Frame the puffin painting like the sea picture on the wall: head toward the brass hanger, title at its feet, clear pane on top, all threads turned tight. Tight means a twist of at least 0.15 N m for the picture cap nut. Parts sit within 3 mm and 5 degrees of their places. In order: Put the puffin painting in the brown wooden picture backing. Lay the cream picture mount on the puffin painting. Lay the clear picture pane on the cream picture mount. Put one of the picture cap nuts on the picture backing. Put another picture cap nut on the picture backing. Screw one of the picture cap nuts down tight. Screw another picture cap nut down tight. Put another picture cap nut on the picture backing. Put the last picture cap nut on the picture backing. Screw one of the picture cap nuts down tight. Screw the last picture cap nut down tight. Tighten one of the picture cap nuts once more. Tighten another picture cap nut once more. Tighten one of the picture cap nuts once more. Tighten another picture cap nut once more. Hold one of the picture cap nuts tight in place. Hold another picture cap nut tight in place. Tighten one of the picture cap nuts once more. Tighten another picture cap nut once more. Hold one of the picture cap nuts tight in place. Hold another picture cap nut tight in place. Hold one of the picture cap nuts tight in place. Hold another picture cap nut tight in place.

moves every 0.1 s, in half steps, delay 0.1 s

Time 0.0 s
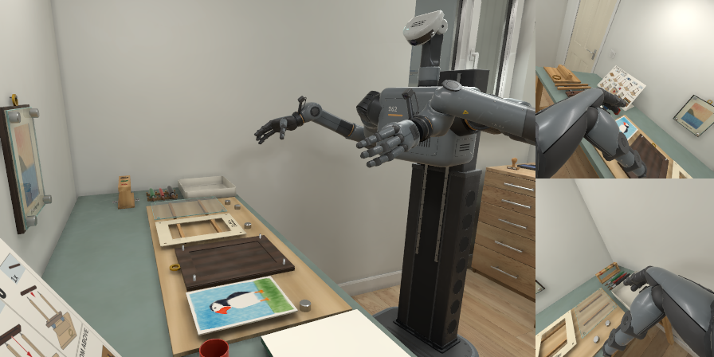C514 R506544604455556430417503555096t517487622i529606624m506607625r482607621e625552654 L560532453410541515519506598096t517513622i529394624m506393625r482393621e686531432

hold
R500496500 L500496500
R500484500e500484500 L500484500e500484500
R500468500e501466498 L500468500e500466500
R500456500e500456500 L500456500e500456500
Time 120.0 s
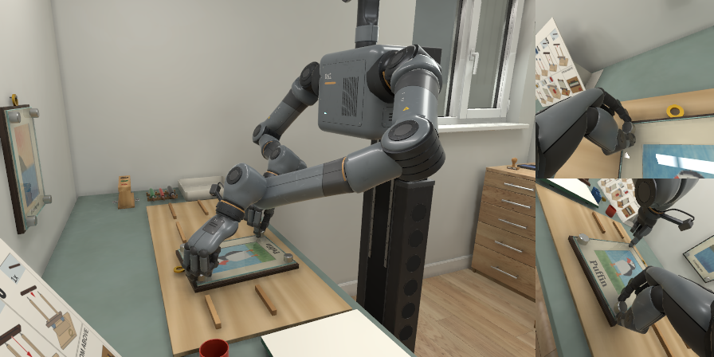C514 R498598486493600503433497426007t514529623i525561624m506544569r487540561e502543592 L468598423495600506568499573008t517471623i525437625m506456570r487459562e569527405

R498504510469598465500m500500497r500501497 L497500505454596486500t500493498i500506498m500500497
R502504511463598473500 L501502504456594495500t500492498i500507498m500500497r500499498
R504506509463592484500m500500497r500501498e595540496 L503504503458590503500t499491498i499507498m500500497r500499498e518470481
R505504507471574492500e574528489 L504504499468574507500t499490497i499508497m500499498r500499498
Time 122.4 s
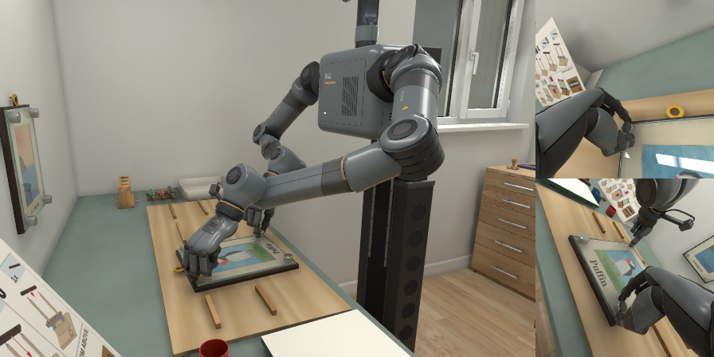C514 R498599486493600503433497426008t516529623i525563624m506544569r487540561e503543592 L467598423495600506568499573008t517471623i525438624m506456570r487459562e569526405

R498504508467598464500t502508498i499493498m500500497e584550502 L497502505454596486500
R502504509463596473500t502509498i499492498m500500497r500501498e588544501 L501502506456596495500m500500497r500499497
R504504509463592482500t502509498i499491497m500500497e593542494 L503502505459592501500
R505504507471576492500r500501499e580532489 L503504503470574506500
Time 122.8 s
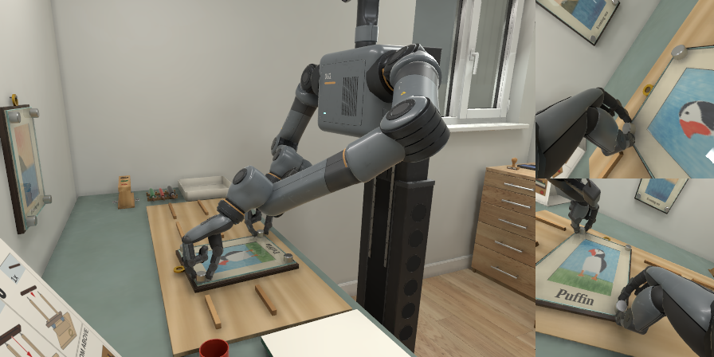C514 R498599487510596474401507489007t516530623i525563624m506544566r487541558e520554592 L467597424495596473599507508007t517471623i525438624m506456567r487459559e568518401

R505502503480554498500t503509498m500501498r500501499 L504504501482552506500m500500497r500499498
R503502503490528500500 L502504500491528504500
hold
R500500500500502500500t502505499i499494499r500501499
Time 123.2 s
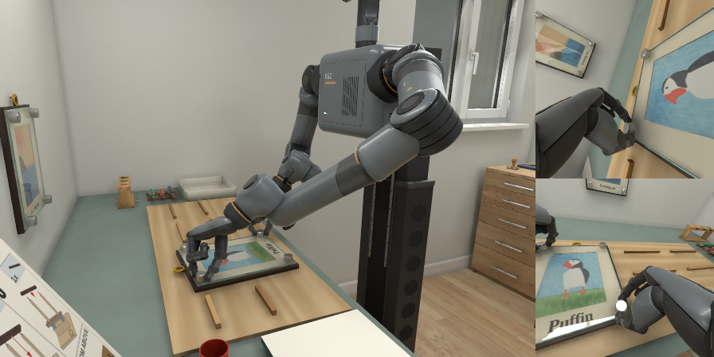C514 R499599487501592460403510521007t516530623i525563624m506545563r487542557e533559590 L467597424481591464596510474007t517471623i525438624m506456564r487458557e571515399

Rt502502499i500497499m500500501r500501500
R500500500502496500500 L500502498502496498500t500493498i499507498
R498500500508480500500t501501500i500499500r500499500 L500502498509480498500t500498499i500502499
R495498497516460501500t499500500i500500499m500500499r500499500 L498500498515458495500t500501500i500499500
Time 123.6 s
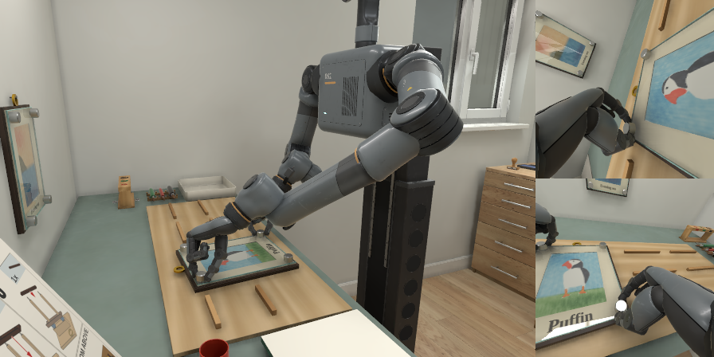C514 R499599487502592461402510519009t517529623i525563624m506545564r486543557e533559590 L467597424482592465597510477008t517471623i525438624m506456563r486458556e571515399

R495496493525434507500t499499500i500501500m500500499e428474511 L497498495526434493500t501501500i500499500e479514512
R496494491534414514500t499499500i500502500 L495498493536414496500t501502500i500499500
R498494491538408523500t500498500i500502500e405454502 L498498491543406501500t501503500i500498500
R500494490534404532500t500498500i500502500e411448497 L504498493545404510500t500503500
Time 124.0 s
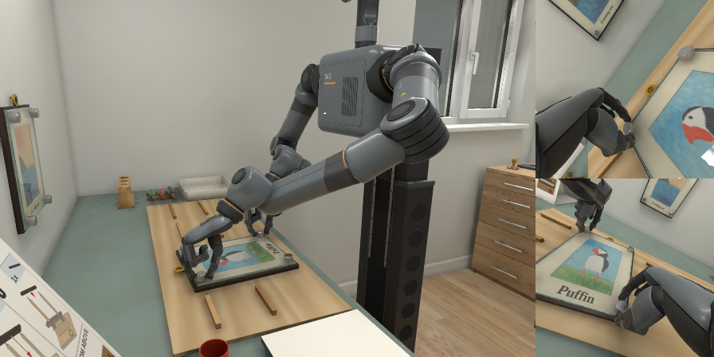C514 R498598486509599486406504467011t516527623i525565624m506545563r487542557e519554592 L467597423500599483595505532011t517473623i525436624m506456563r486458556e568518401

R504496493528404539500t500498500m500500501r500500501e422446501 L507500495543404520500
R507498495524404542500t501503501i500499501m500499512r500499510e433446508 L509502498540404525500t500498501i500501501m500501512r500502510e516544520
R509498498515404544500t501505501i500497501 L508502500534406532500t500495500i500503500e517548524
R508500502506410540500i500496500r500499507 L508502502525410534500t500495500i499504500m500500509e516552532
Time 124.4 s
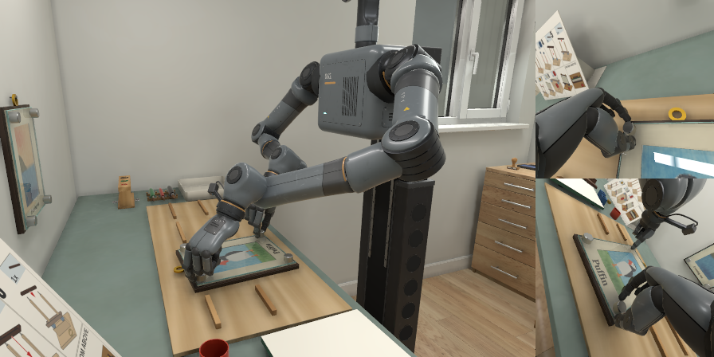C514 R498598486485599505444496417013t516526623i525567625m506544566r487541560e502542592 L468598423490599511556496583013t517475623i525434625m506456566r487459558e570527405

R505502503499428531500t500502499i500499499 L507502504514426528500t500497500i500502500e505546532
R503502503496450518500t501506498i500496498m500500499r500500499 L503500503506450518500t501496499i500505499
R500500500498490502500t500509497i499491497m500500497r500500497 L498500500499492504500t501492498i499509497m500500497r500500497
R497498497501532488500t501511497i499489497 L497500497494532489500t502489497i499512496
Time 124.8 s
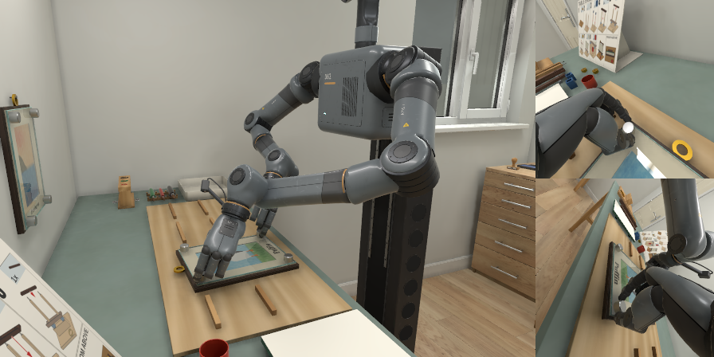C514 R498598486462592492498490400008t517530623i525565624m506544574r487540566e494532597 L468598424463592512506490599008t516471623i525436625m506456575r487460566e571536411

R497498495500564471500t500508498i499491498m500500497r500500497e527542477 L495498497487564475500m500500497r500500497
R493500496496586460500t501508498m500500497r500500497 L492498498480586469500t501493498i499507498m500500497r500500497
R492502500491594457500t502510498m500500497r500500497e552558479 L492500500470594467500t501496499i500505499m500500497r500500497e482446469
R493502505483596457500t503512497i499492497m500500497r500500497e560556487 L493502503463596472500m500500497r500500497e479448475
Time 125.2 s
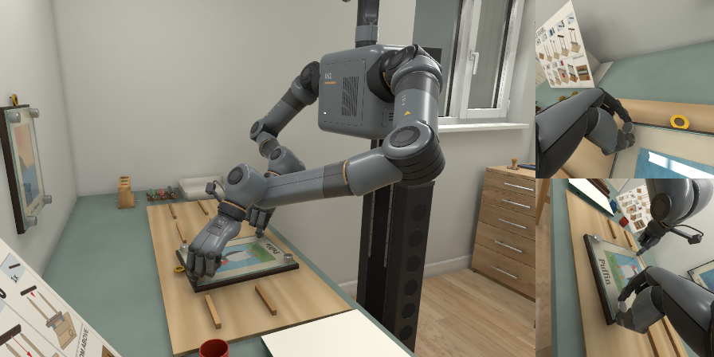C514 R498598485484599504448495415007t515529623i525562624m506544570r487540562e500540593 L468598423488599512554496584007t516471623i525437625m506456570r487460562e570529407

R494504507474598460500m500500497r500500497 L493502505458596478500m500500497r500499498
R496504509466598466500m500500497e584552502 L496500507454596486500t501494499i500507498m500500497r500499498
R500504510462596475500m500500497r500501498e590546501 L501502506454596494500t500492499i499507498m500500497r500499498
R502504509463592482500e593540494 L503504505459592501500t500491498i499509497r500499498
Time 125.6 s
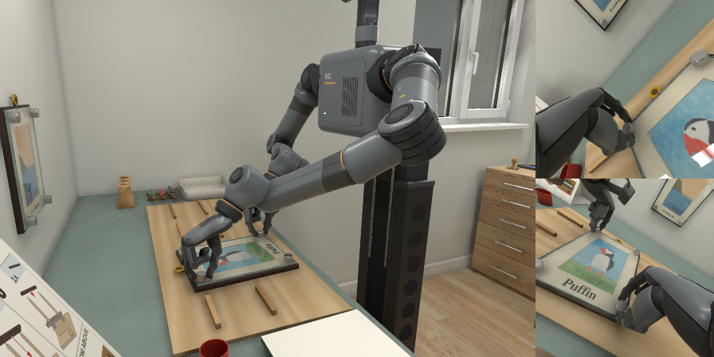C514 R498599486510598483404505473006t515530623i525563624m506544566r487540559e516552592 L467597424500598480596506526008t517471623i525437625m506456567r487459559e567520402

R505504507472574490500m500501498r500501498e578530488 L503504503470574506500t500490498i499510497m500499498r500499498
R503502505482548496500t503508498i500493498r500501499 L504504501482548506500t500492498i499508498
R500500500498508500500t501503499i500498499m500500501r500500501 L502502500498508502500t500497499i500503499m500500501r500500501
R497498497512468503500t500499500i500501500 L498502500513470497500t500501500i500499500r500501501
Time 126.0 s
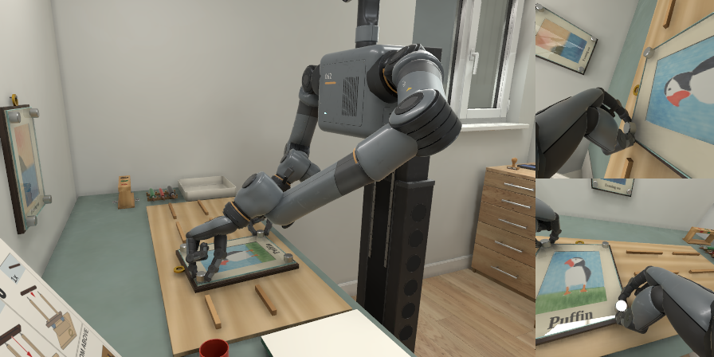C514 R499599487503592462402510517007t516530623i525563624m506545564r487542557e532558590 L467597424483592465597510479007t517471623i525437625m506456564r487458557e570515399

R495496495525436509500t500499500i500501500r500499501e430474511 L495500497528436494500t500502500i500499500e481514512
R495494493535414516500t500498500i500501500 L497498493538414496500t501502500i500498500
R498494489538406523500t500498500i500502500 L499498494543406501500t501503500i500498500
R502494490536404530500t500497500i500503500e408450498 L504498493545402508500t501504500i500496500e498534518
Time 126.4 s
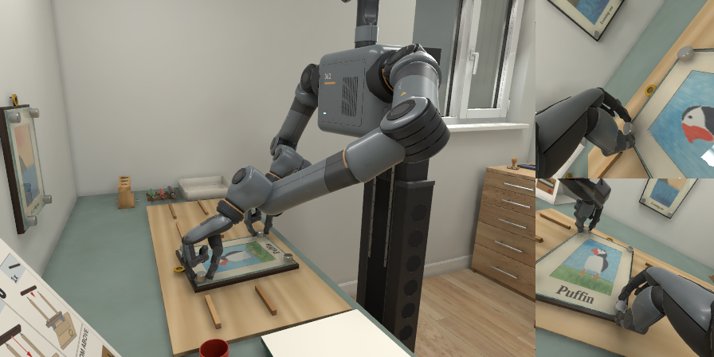C514 R498599486508599486405503468010t516527623i525565624m506544566r487541558e519554592 L467597423500599483595505531011t516473623i525435625m506456566r487459558e568518401

R506496493531404537500i500501500e416444502 L508500493545402518500e508536518
R507498495522404542500t501503500i500499501m500499509r500499508e431442507 L507502497539404527500t500496500i500503500m500500509r500501509e516544520
R509500498513404544500t501505500i500498501 L508502500532406532500t500494500i500505500
R508500502506408540500t501505500i500497500m500500507r500500507 L508502502523410534500i500506500
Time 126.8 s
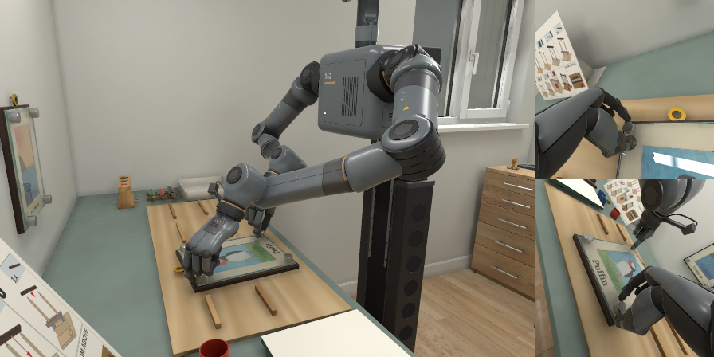C514 R498598485480598504452494412011t516527623i525566625m506543570r487540562e502542592 L468597423486598514549495587012t517474623i525434625m506457571r487460563e569526405

R505500503499426531500t501500500i500499500 L507502504514426528500t500499500i500501500
R502500502496452518500t501504499i500496499r500501500 L503502503506450518500t501496499i500505498r500500499e497528524
R500500500500492502500t501508498i499492498m500500497r500500497 L500500502501492504500t501492498i499509497m500500497r500500497
R498500498501532486500t501511497i499489496e507518487 L496498499496532489500t501489497i499511496
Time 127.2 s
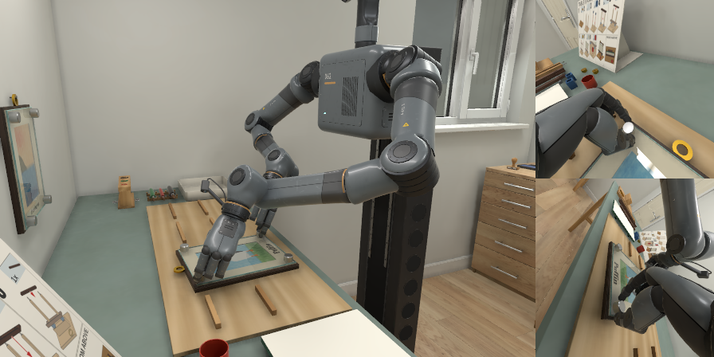C514 R498598486462592492498490401009t517529624i525565625m506544575r487540567e495532597 L469598424463592511506490599009t516472624i525436625m506456575r487460567e571536412

R497500495500564471500m500500497r500500497 L495498497487564475500m500500497r500500497
R495502497496584462500t501511497i499489497m500500497r500500497 L492498498478586469500t502490497i499511496m500500497r500500497e486448468
R493502503489594457500t502512497i499491497m500500497r500500497 L492500500470594469500i499511497m500500497r500500497e482444469
R493502505483598455500t503512497i499491498m500500497r500500497 L493500503463596472500m500500497r500500497e480452477
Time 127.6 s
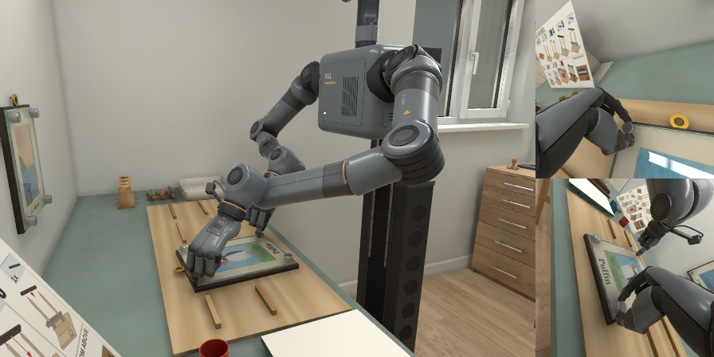C514 R498598486484599504448495415007t514530623i525562624m506544570r487540562e500540593 L468598423488599512554497584007t516470623i525438624m506456570r487460562e570529406

R494504507474598460500t504511497m500500497r500500497 L495500505458596478500m500500497r500500497
R498504510466596466500e584550502 L496500507454596486500
R502504511462596475500m500500497r500501498e588544501 L501502506454594494500m500500497r500499498
R502506509465592482500 L501502506459590501500
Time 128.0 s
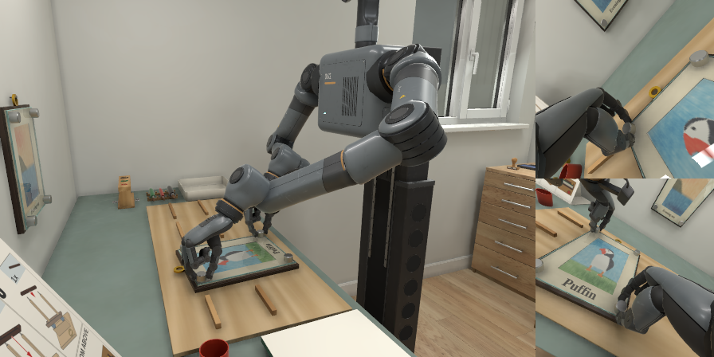C514 R498599486510598482404505473006t515530623i525563625m506544567r487540559e516552592 L467597424499598480596506526007t516471623i525438625m506456567r487459559e567520402

R505504507472574490500 L503502503470574506500e518478485
R503504503482548498500t503508498i499492497m500501499r500501499 L504504501482550506500t501492498i499508497m500500499r500499499
R500502500498508502500t501503499i500497499m500501500r500500499 L502502502500508502500t500497500i500503499r500500499
R497498497512468503500t500499500i500501500m500500501r500499500 L498500502513468495500t499501500i500501500m500500501r500501500
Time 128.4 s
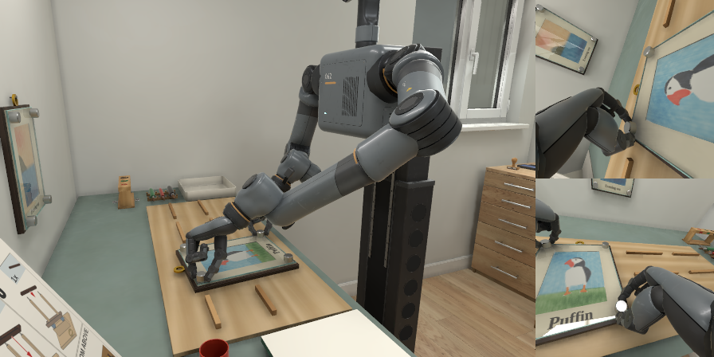C514 R499599487502592462402510517007t515530623i525563625m506544565r487542557e532559590 L467597423483592465597510479007t517470623i525436625m506456565r487458557e570515399

R495496495525436507500i500502500r500499501e428474511 L496498499528436494500t499502500i500500499r500501501e479512512
R495494493536414514500t500499500i500502500 L497496495538416496500t500503500i500499500
R498494491538406523500t500498500i500502500 L499496496545406502500t502502500i500498500
R502494490536404530500t500497500i500503500e408450498 L504498493547402508500t501503500i500497500e498534518
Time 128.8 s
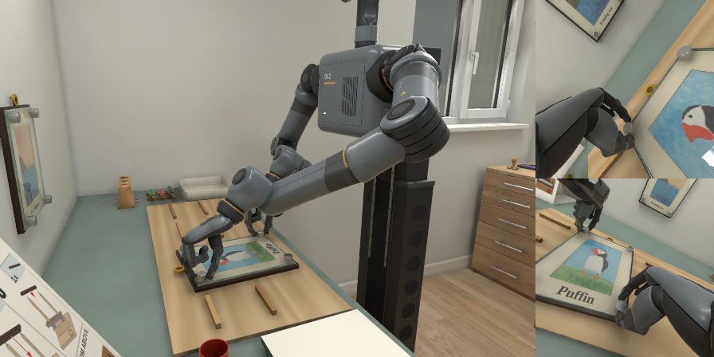C514 R498599486509599486405504468010t515528623i525565625m506544566r487541558e520554592 L467597424500599483595505530011t516473623i525435625m506456566r487459558e568518401

R504496491531402537500t500497500i500503500e416444500 L508500493545400518500t501503500e508538518
R505498495522402542500t502502500i500497500m500500509r500499509e430442509 L507500495540402525500t501497501i500504500m500500509r500501509e516546520
R509498498513404544500t502505500 L508502500532404532500
R508500502505408542500i500496500 L510502502523410534500t500495500e514554532
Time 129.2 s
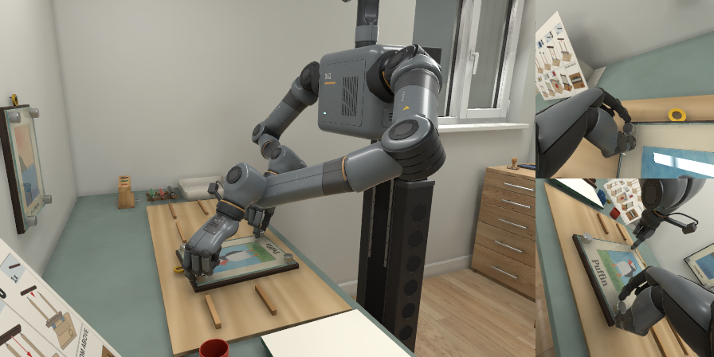C514 R497598486481598505452495412011t516527623i525566625m506543571r487540563e502542592 L468597423485598514549495587012t517474624i525435625m506457571r487460563e569526405

R505500503499426531500t501500500i500499500 L507502504514428528500t500498499e506542530
R503500503498450518500t501504499i500496499m500500499r500501499 L503502503508452518500t500495498i499506498m500500499r500499499e499530524
R502500500500490502500t500507498i499491497m500500497r500500497 L500502500502490502500t501491497i499510496m500500497r500500497
R498500498501532486500t501510497i499489496 L498500498494530489500
